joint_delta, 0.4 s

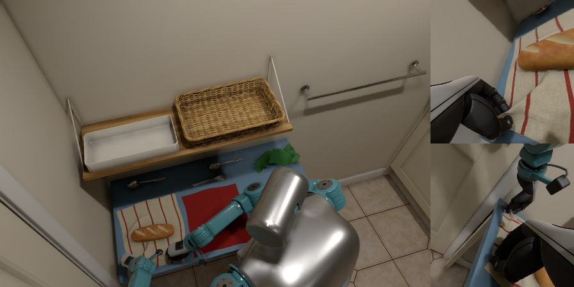R joints 63 -15 -86 78 25 -65 45, 391 243 12, 2 4 -100, 64 77 4, 5, tips 16 40 121, 21 58 123, 4 62 123. L joints 80 76 -100 114 31 -54 83, 486 401 13, 1 1 -100, -94 -34 -1, 9, tips 16 -38 121, 21 -60 123, 4 -65 123. Torso joints 247. Base. Camera -86 397 1386, 48 -39 -79, -67 -75 -3

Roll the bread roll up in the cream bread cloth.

R499495500485502508495518t499487503i500508502m500503502 L496498498495499505501516t499512503i500493502m500497502 B500500500
